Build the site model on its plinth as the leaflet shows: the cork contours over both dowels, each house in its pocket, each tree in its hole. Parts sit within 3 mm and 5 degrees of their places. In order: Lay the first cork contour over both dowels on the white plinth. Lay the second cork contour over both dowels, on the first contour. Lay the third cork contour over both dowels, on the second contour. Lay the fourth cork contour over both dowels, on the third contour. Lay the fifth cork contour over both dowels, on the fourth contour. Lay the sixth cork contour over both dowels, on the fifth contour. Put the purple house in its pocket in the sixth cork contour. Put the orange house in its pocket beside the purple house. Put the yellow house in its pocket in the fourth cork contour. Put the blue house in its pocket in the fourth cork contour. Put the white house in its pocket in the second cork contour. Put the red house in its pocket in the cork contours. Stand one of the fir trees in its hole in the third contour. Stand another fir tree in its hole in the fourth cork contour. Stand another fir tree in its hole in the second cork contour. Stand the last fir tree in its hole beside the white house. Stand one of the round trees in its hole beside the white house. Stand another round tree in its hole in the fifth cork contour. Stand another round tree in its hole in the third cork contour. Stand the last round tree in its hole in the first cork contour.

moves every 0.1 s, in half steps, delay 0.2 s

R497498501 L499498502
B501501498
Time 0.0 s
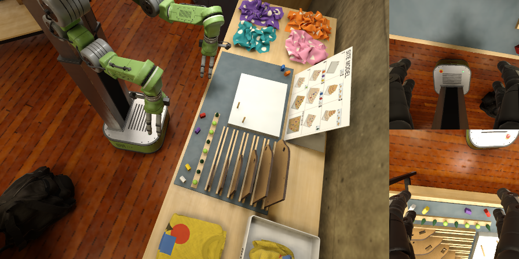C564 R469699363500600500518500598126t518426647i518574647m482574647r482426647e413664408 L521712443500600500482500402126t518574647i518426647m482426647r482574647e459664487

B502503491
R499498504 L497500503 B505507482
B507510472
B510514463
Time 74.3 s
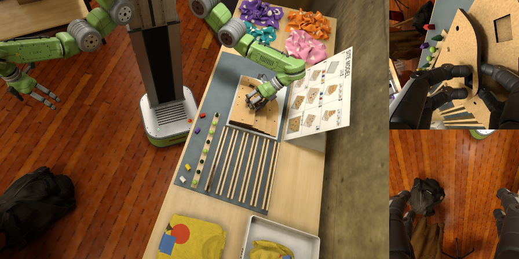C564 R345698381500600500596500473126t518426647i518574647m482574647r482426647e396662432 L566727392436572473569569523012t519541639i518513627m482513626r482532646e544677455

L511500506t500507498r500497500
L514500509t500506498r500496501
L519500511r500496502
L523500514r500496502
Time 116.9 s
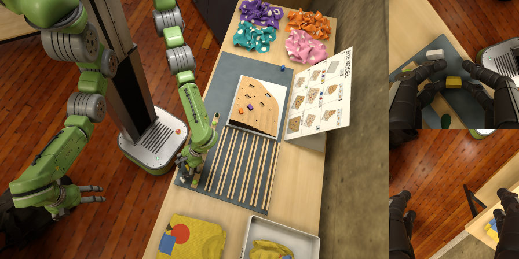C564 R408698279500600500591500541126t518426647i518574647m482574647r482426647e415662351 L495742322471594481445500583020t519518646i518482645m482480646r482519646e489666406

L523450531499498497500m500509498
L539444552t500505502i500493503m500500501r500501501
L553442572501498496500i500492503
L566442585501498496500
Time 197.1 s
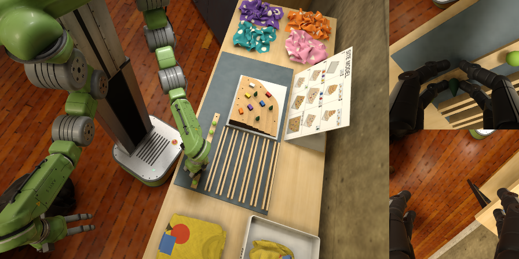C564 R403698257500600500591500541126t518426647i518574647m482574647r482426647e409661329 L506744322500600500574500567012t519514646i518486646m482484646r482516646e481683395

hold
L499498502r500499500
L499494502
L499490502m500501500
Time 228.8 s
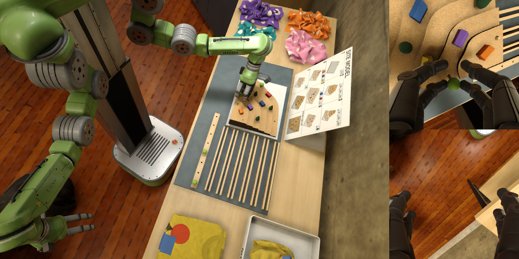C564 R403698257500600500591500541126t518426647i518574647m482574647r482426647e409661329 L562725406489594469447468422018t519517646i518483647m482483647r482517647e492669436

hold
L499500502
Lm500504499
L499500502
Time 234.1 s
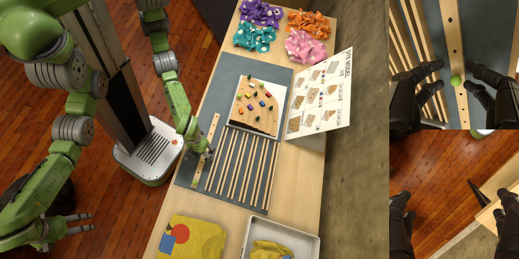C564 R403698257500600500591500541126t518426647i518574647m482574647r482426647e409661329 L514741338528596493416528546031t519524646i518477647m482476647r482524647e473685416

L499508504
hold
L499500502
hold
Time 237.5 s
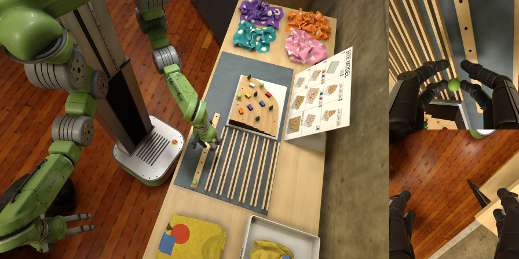C564 R403698257500600500591500541126t518426647i518574647m482574647r482426647e409661329 L526722348526596488425528559017t519517646i518483646m482483647r482517647e475681423

L593480590499536502500e523502519
Re500500500 L588492599500534500500e522506521
L578498608500534500500
L567496617499534502500
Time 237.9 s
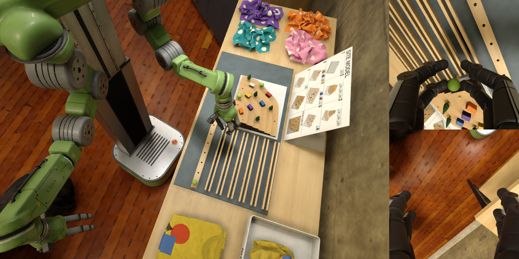C564 R403698257500600500591500541126t518426647i518574647m482574647r482426647e409661329 L545716365520596480442528577017t519517646i518483646m482483647r482517647e479682427

L554500625499534502500
L541502629499534502500m500503498
L526510630502534501500
L515518631502536501500r500497499
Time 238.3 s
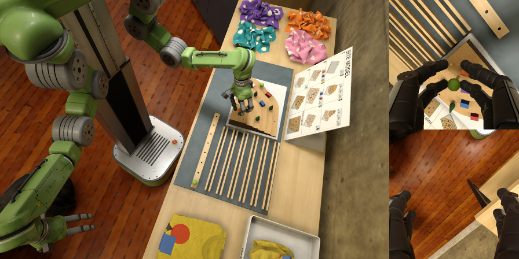C564 R403698257500600500591500541126t518426647i518574647m482574647r482426647e409661329 L558715388513596475462529588017t519517646i518483646m482483647r482517647e483682433

L507532625501536503500
L502540615501534503500
L498540589501526503500
L497536563502518501500m500503500
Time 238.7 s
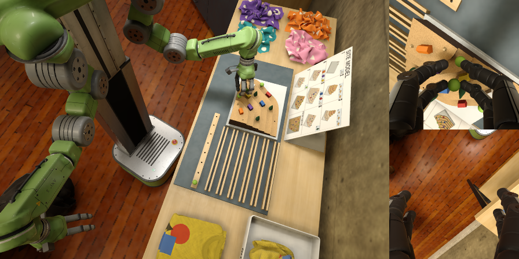C564 R403698257500600500591500541126t518426647i518574647m482574647r482426647e409661329 L561720414505596472486529595017t519517646i518483646m482483646r482517647e484682438

L497528533502510501500r500496499
L497518514
hold
hold
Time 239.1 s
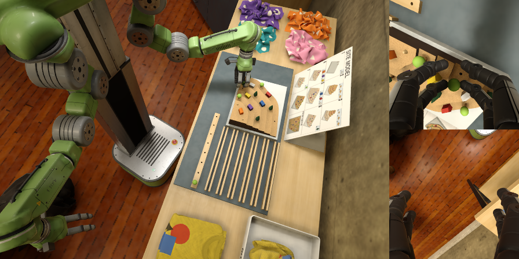C564 R403698257500600500591500541126t518426647i518574647m482574647r482426647e409661329 L561727426501596472497528596017t519517646i518483646m482483647r482517647e485684440

hold
L499500502
hold
L499500504497502501500
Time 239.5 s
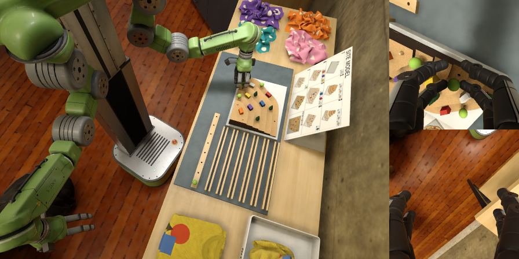C564 R403698257500600500591500541126t518426647i518574647m482574647r482426647e409661329 L561728426501596472496528596017t519517646i518483646m482483647r482517647e485684440

L499500504497502503500
L499500504496500505500
L499498504497500503500m500504499
L501502503497500501500
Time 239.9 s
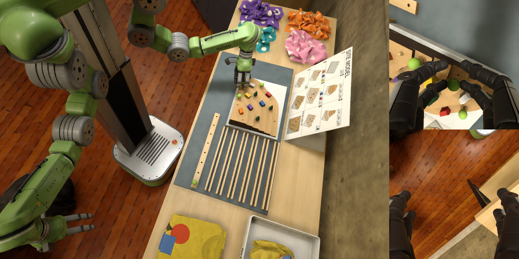C564 R403698257500600500591500541126t518426647i518574647m482574647r482426647e409661329 L561728426499596470496530595017t519517646i518483646m482483647r482517647e486684440

L502504501
hold
Lr500497499
hold
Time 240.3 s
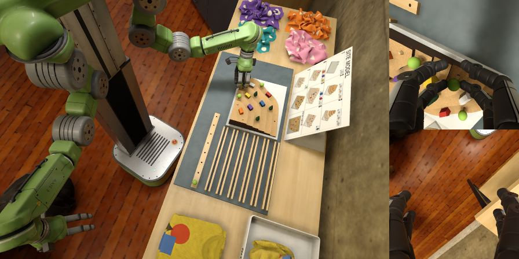C564 R403698257500600500591500541126t518426647i518574647m482574647r482426647e409661329 L561729426498595469496530595017t519517646i518483646m482483647r482517647e487684440

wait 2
L499500502499500502500
L502502501
L503504499
L503506499
L502504501
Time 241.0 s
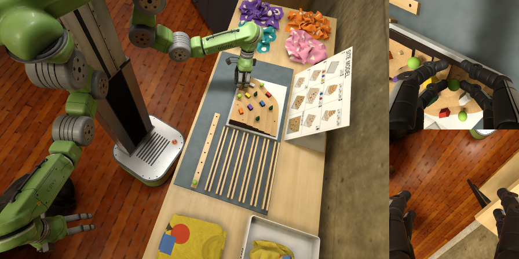C564 R403698257500600500591500541126t518426647i518574647m482574647r482426647e409661329 L561729426497595469496531595017t519517646i518483646m482483647r482517647e487684440

hold
hold
hold
Re500498500 L497504503498500495500e489516500
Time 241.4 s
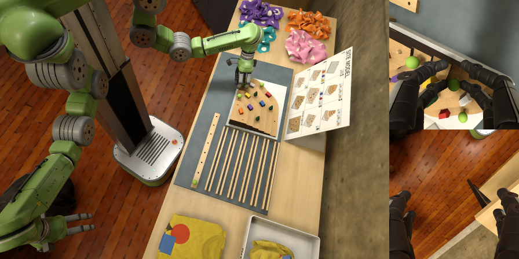C564 R403698257500600500591500541126t518426647i518574647m482574647r482426647e409661329 L562730426497595469496531595017t519517646i518483646m482483647r482517647e488684440

L495508502497500490500m500504498
L495508502499500491500
L497506503
Lm500504499
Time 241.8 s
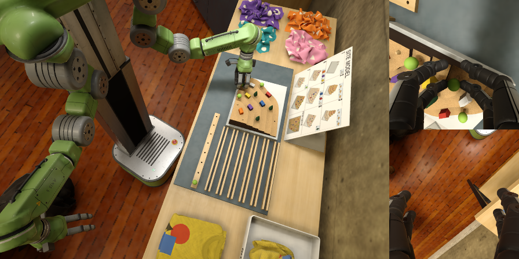C564 R403698257500600500591500541126t518426647i518574647m482574647r482426647e409661329 L561731426501595468497532595017t519517646i518483646m482483646r482517647e485687440

hold
hold
hold
hold
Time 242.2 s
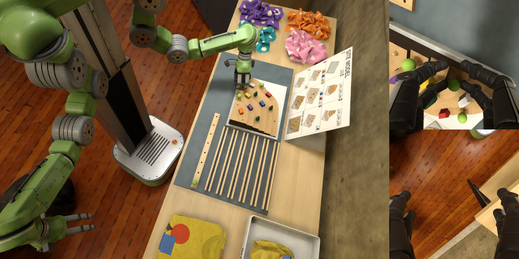C564 R403698257500600500591500541126t518426647i518574647m482574647r482426647e409661329 L561731426502595468498532595017t519517646i518483646m482483646r482517647e485687440

L497500501
Lt500506500i500494500m500497499r500503499
Lt500512500i500488500m500489499r500511499
Lm500488500r500512500
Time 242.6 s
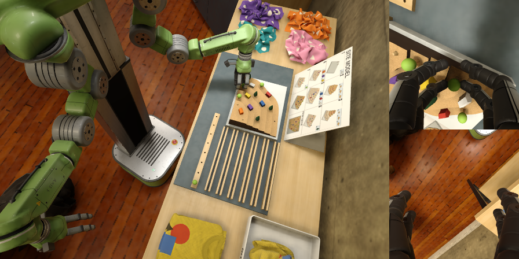C564 R403698257500600500591500541126t518426647i518574647m482574647r482426647e409661329 L561731426502595468497532595018t519517646i518483646m482483646r482517647e485687440

hold
Lm500496501r500504501
Lr500501500
L499494502
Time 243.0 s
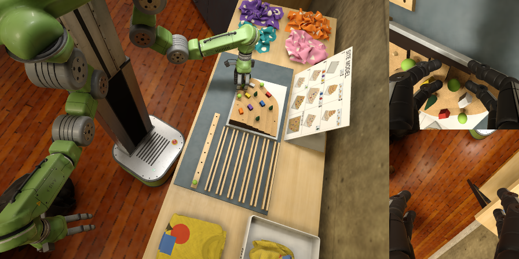C564 R403698257500600500591500541126t518426647i518574647m482574647r482426647e409661329 L561732426502595468497532595040t519528646i518472647m482472646r482528646e485687440

L499488502
L499476497500498500500
L498458489500496500500
L495440473502490501500
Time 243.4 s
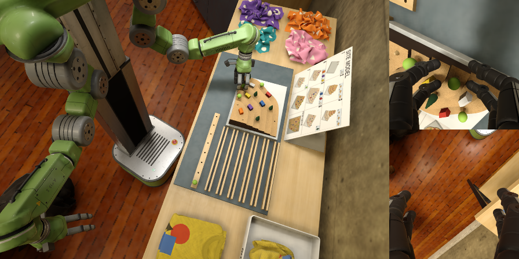C564 R403698257500600500591500541126t518426647i518574647m482574647r482426647e409661329 L561730426502595468497532595041t519529646i518471647m482471647r482529646e485686440

L493428453506482502500
L487432430509474505500
L478448407511466506500
L466474393512460508500
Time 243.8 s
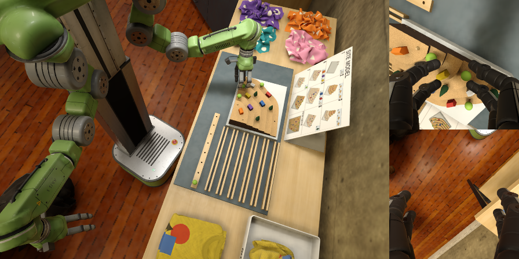C564 R403698257500600500591500541126t518426647i518574647m482574647r482426647e409661329 L561717419505596472488529595041t519529646i518471647m482471647r482529646e484680438

L456498385512458508500
L448516382512456508500e488498473
L444524383511454510500e496498469
L439526385511454512500e502494465
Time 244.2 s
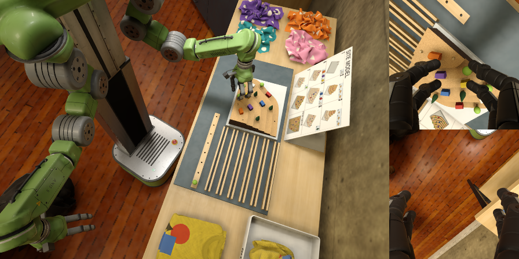C564 R403698257500600500591500541126t518426647i518574647m482574647r482426647e409661329 L553714396506598483460518590041t519529646i518471647m482471647r482529646e481677432

L434526388508454513500
L433526389508452513500
L435526390507452515500
L438526387505452517500
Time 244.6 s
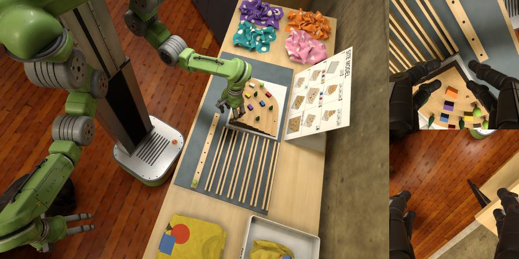C564 R403698257500600500591500541126t518426647i518574647m482574647r482426647e409661329 L540719372502600492432507573041t519529646i518471647m482471647r482529646e482675424

L441526386505452517500
L445526385502452518500
L448526384500452517500e525480422
L450524383498452518500e523482421
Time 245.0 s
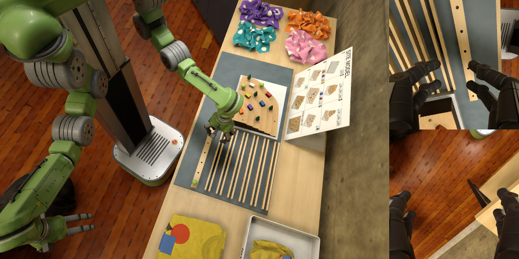C564 R403698257500600500591500541126t518426647i518574647m482574647r482426647e409661329 L527725349493600498411495546041t519529646i518471647m482471647r482529646e486670410

L450524383498452518500e520482420
Re501500498 L452522383496452518500e516482423
L453524388494452517500
L458524403495458515500
